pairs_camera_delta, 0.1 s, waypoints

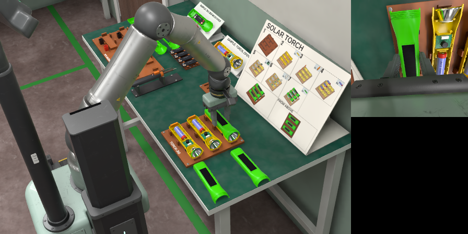R 158 9 1719, 9 75 66, -89 36 -29, 40. Camera 1206, -9 -75 -66

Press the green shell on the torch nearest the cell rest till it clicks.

position x=+0 y=+1 z=+1 rotation rx=-0.2 ry=+0.2 rz=-0.2 grip=-8
